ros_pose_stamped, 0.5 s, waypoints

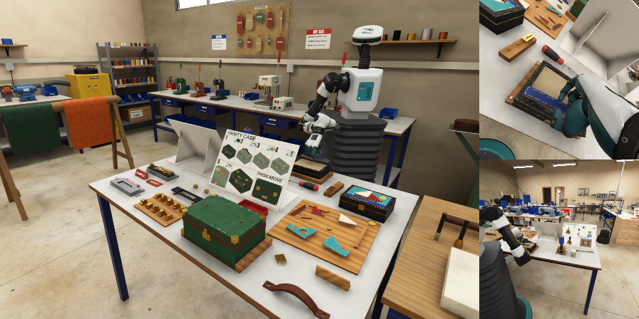R 297 -321 902, 3 9 -100, 77 -63 -4, 8, tips 17 31 107, 19 62 109, 7 45 63, -10 43 56, -22 42 51. Base. Camera 1702 -735 1457, -93 -1 -37, -1 100 0
pose: {position: {x: 0.2970, y: -0.3206, z: 0.9016}, orientation: {x: -0.903, y: -0.428, z: -0.032, w: 0.036}}
gripper: {position: 0.0077}
thumb: {thumb_x: 0.0174, thumb_y: 0.0306, thumb_z: 0.1068}
index: {index_x: 0.0189, index_y: 0.0619, index_z: 0.1088}
middle: {middle_x: 0.0065, middle_y: 0.0448, middle_z: 0.0626}
ring: {ring_x: -0.0100, ring_y: 0.0428, ring_z: 0.0561}
little: {little_x: -0.0220, little_y: 0.0421, little_z: 0.0505}
base: {forward: 0.0000, left: 0.0000, turn_left: 0.000}

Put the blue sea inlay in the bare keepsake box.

pose: {position: {x: 0.2936, y: -0.3335, z: 0.8942}, orientation: {x: -0.899, y: -0.436, z: -0.029, w: 0.038}}
gripper: {position: 0.0000}
thumb: {thumb_x: 0.0179, thumb_y: 0.0368, thumb_z: 0.1037}
index: {index_x: 0.0199, index_y: 0.0537, index_z: 0.1048}
middle: {middle_x: 0.0066, middle_y: 0.0448, middle_z: 0.0625}
ring: {ring_x: -0.0101, ring_y: 0.0431, ring_z: 0.0560}
little: {little_x: -0.0216, little_y: 0.0421, little_z: 0.0504}
base: {forward: -0.0001, left: 0.0001, turn_left: 0.000}
